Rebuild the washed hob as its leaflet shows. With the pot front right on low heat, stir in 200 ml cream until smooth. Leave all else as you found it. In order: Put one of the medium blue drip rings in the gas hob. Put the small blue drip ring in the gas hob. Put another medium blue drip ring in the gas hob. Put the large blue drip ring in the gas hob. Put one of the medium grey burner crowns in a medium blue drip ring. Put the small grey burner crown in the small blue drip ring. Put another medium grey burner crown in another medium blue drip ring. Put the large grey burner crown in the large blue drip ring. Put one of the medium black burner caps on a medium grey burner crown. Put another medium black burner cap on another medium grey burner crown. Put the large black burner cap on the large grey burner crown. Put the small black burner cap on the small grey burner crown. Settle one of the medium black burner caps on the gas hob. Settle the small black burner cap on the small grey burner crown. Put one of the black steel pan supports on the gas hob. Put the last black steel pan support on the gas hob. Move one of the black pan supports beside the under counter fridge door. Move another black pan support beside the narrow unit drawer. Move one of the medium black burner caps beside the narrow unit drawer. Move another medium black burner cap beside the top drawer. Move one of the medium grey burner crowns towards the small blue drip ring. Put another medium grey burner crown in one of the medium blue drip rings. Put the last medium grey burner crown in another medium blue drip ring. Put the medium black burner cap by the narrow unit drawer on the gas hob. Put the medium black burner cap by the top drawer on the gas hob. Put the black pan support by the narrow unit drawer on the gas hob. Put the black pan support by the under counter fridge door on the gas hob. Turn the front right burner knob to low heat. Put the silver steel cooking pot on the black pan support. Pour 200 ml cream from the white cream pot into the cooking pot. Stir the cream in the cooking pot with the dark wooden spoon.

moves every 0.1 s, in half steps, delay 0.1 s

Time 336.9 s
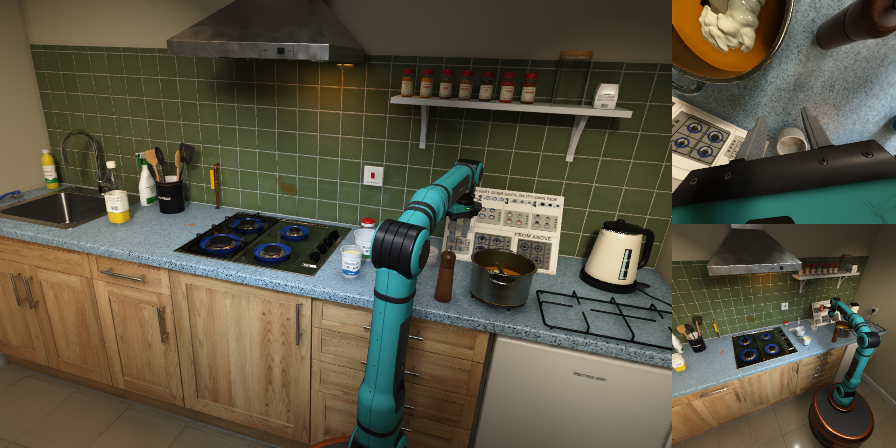C521 R615642589500600500411500454047

B513466500
B510473500
B507480501
B504488500
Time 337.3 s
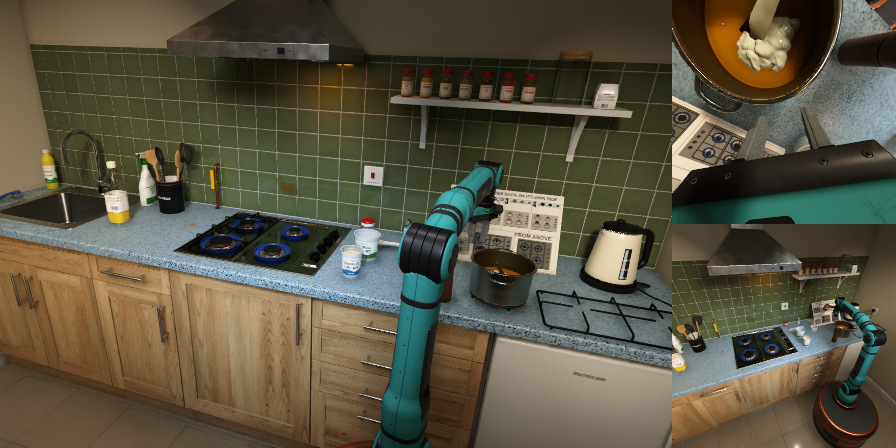C521 R628642585500600500411500454047

hold
hold
R499498498
R511498490
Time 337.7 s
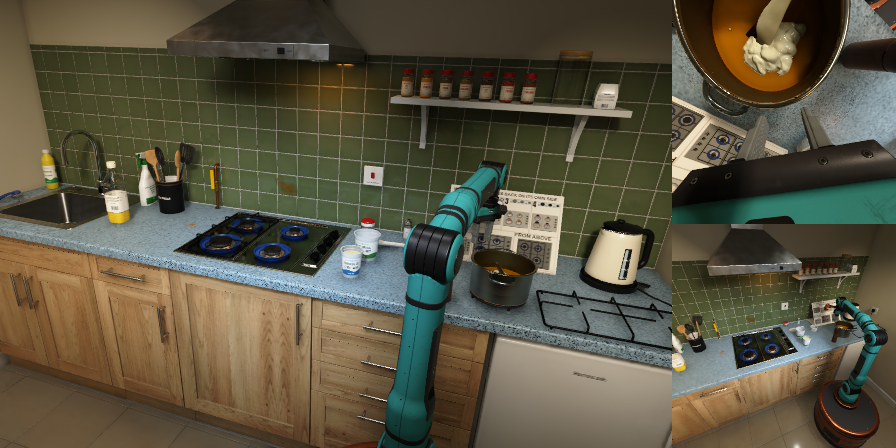C521 R630642585500600500411500454047

R527498482
R554498466
R579498450
R608498432
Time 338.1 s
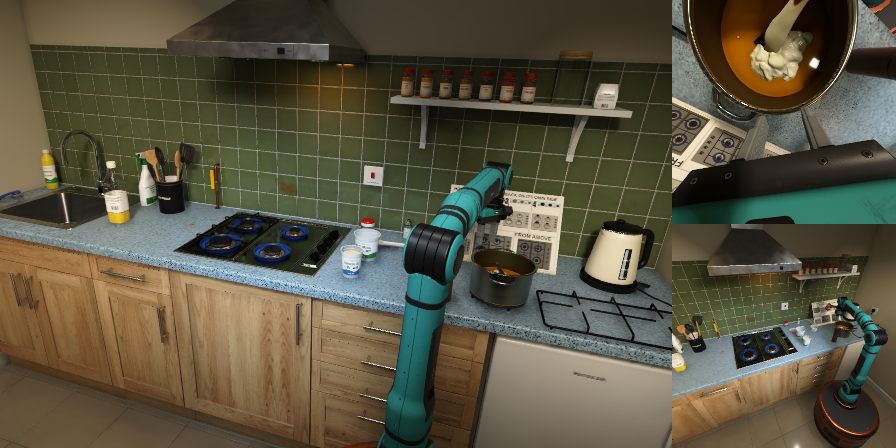C521 R635642582500600500411500454047

R628498419
R642498410
R650498406
R652500404
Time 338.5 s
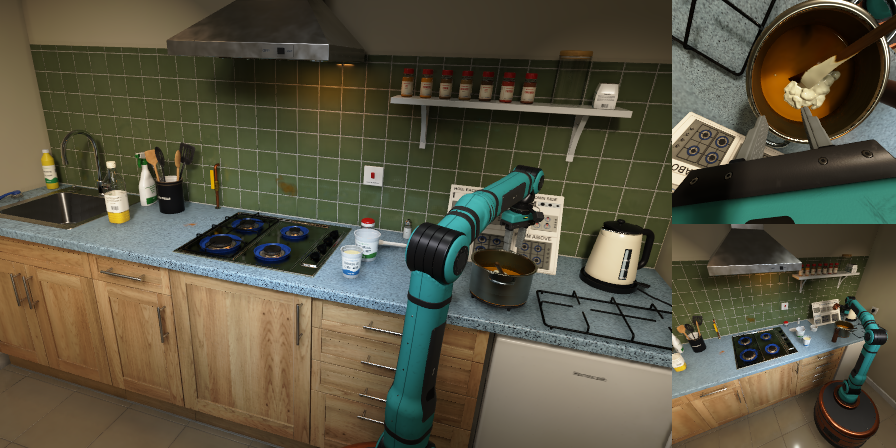C521 R655642569499600501411500454047

R652504404
R650508404
R650516404
R650524404499502498500
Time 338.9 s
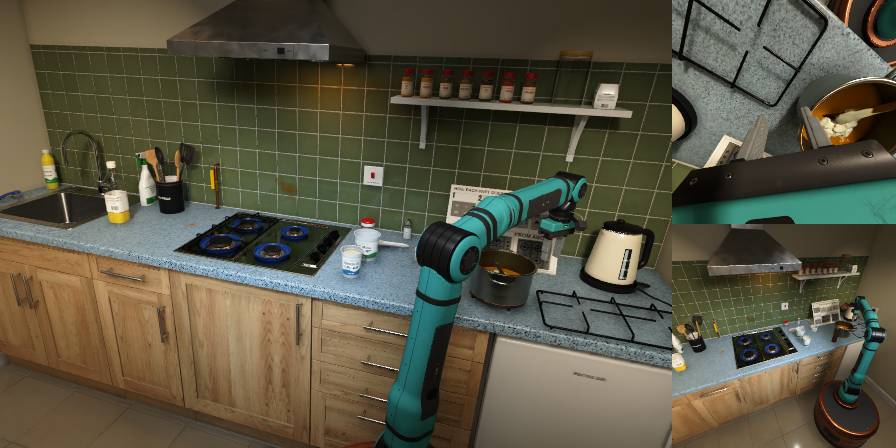C521 R680643554499600501411500454047

R650532406
R647538407
R642546412
R628546419
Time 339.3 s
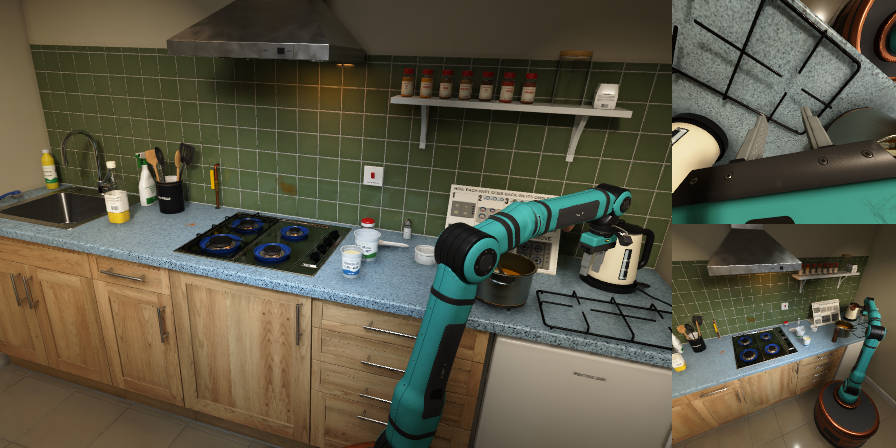C521 R704648539499600501411500455047

R610546431
R581536448
R556526465
R530514479
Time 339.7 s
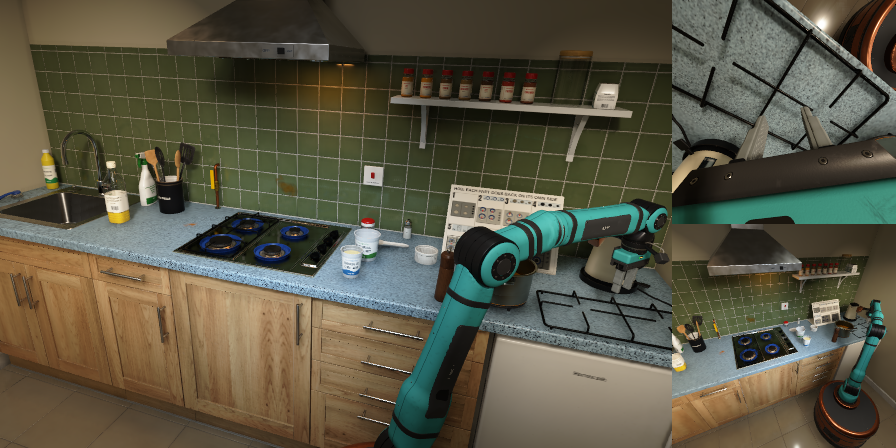C521 R721655529499600501411500455047

hold
hold
hold
hold
R498510500
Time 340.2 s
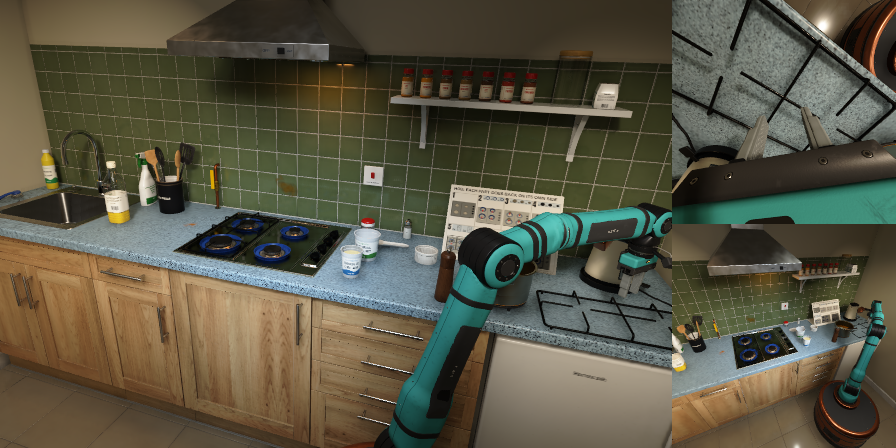C521 R724657527500600500411500455047

R499526498
R501550494
R502570492
R501578494
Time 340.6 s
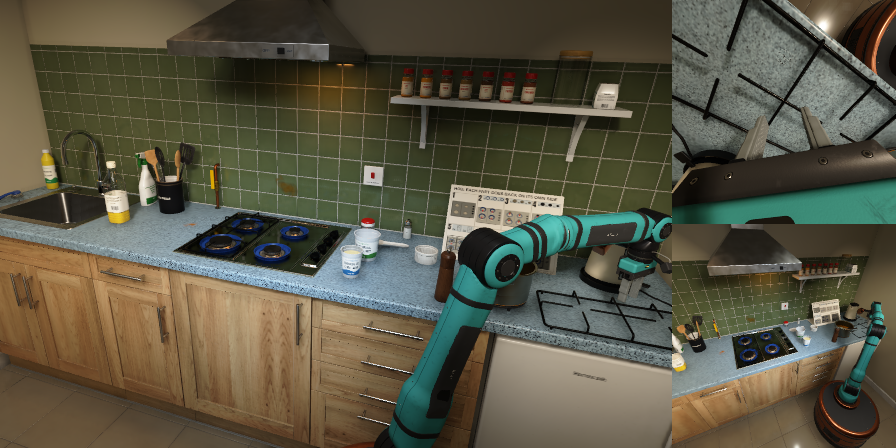C521 R725662526500600500411500455047

R499576496
R497562497
R496546499
R496528499
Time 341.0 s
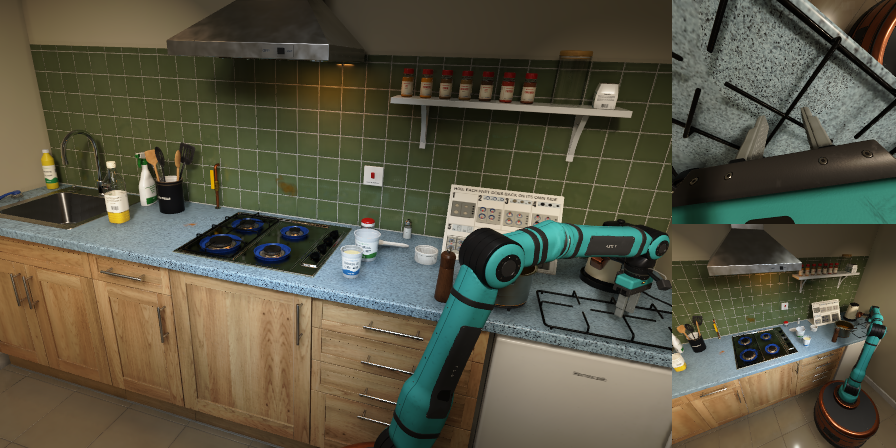C521 R725674526500600500411500455047

hold
hold
hold
R498498500500500500460
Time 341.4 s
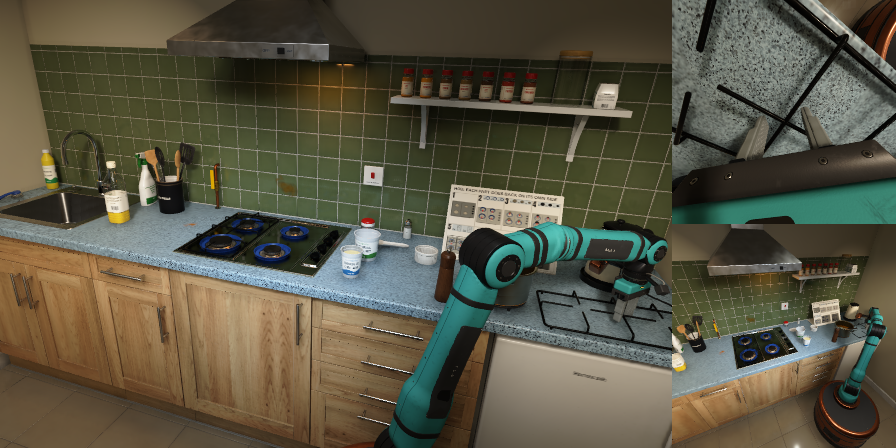C521 R725677526500600500411500455047

R498498500500500500460
R498496500500500500460
R498496500500500500490
R498496500500500500490
R498496500500500500490
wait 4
R491486502
R484474506
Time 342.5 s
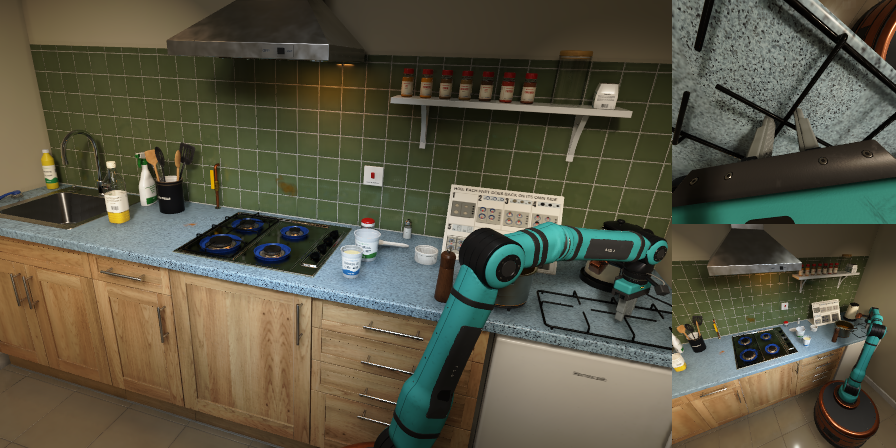C521 R725677526500600500411500455028

R481452512
R483432516
R491416520
R495412521
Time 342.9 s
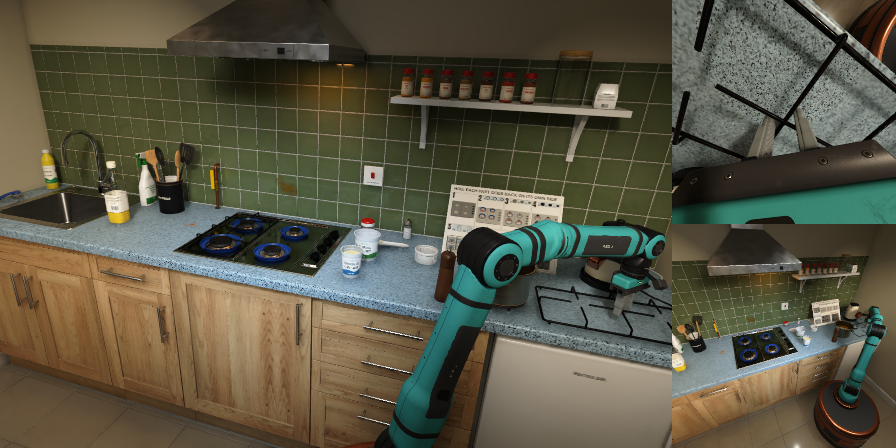C521 R723672527500600500411500455028

R498412518
R499414512
R499414506
R498412501
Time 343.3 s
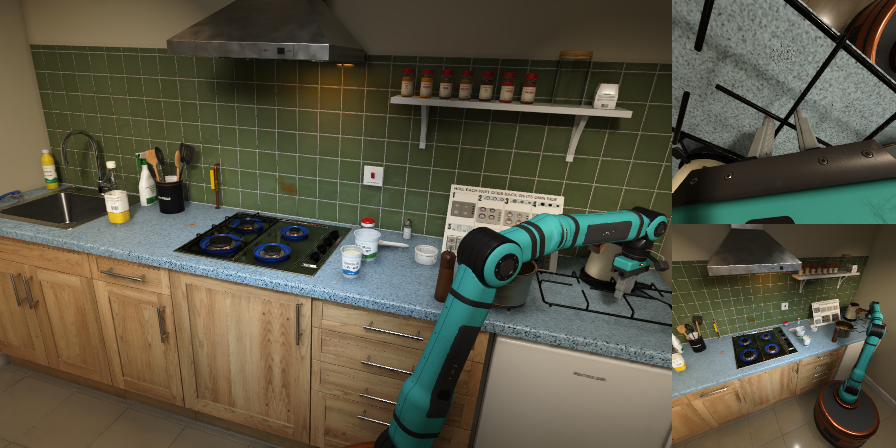C521 R723659530500600500411500455028

R491412496
R485414494
R474414496
R467412500
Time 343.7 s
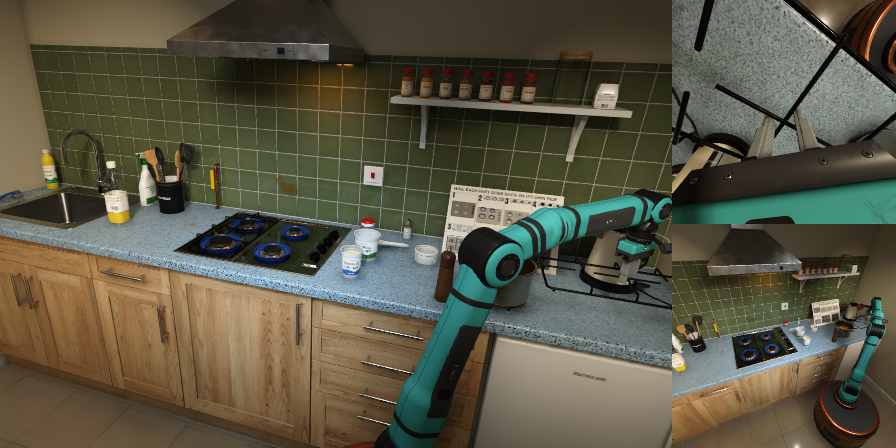C521 R722646530500600500411500455028

R463402501
R461394498
R461398498
R463414501
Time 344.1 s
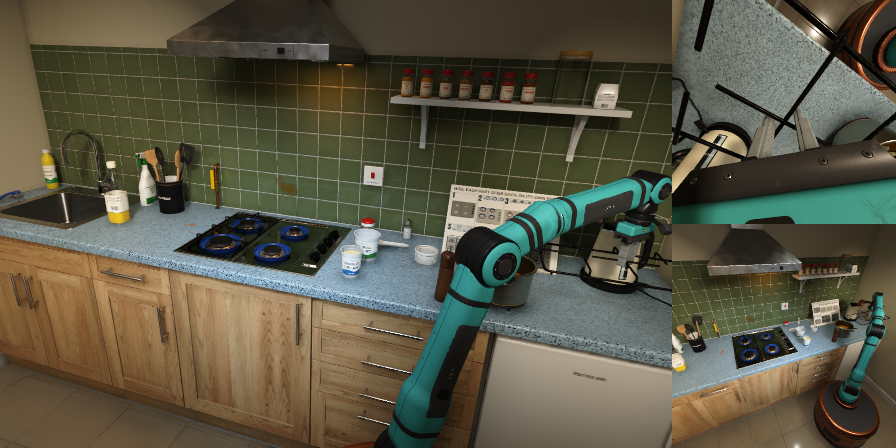C521 R717632530500600500411500455028

R472444503
R483468502
hold
hold
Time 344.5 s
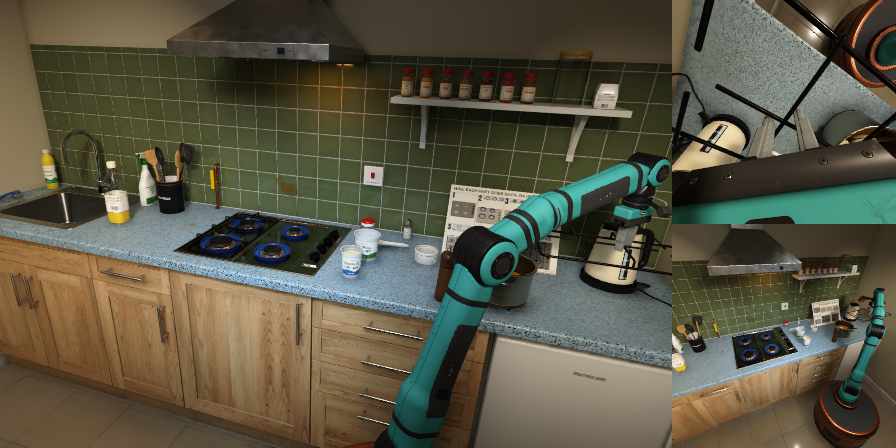C521 R713622530500600500411500455028

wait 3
R496492501
R494492500
hold
hold
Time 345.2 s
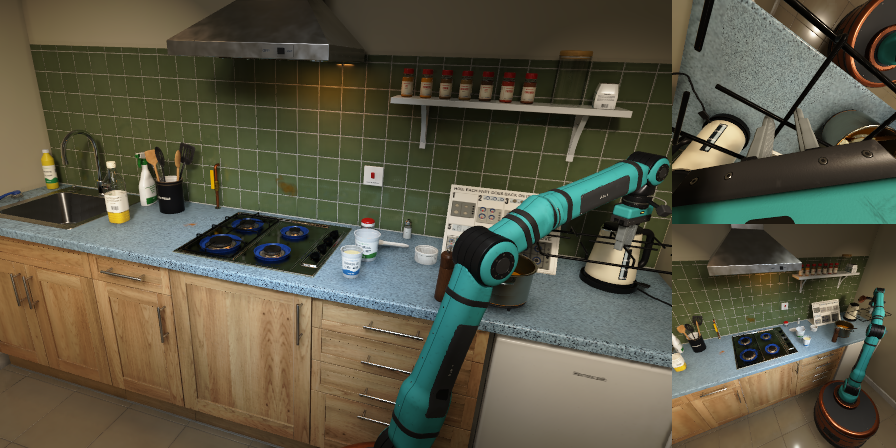C521 R712621530500600500411500455028

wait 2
R491488502
R484484504
R470476511500504500500
R454474517500508498500
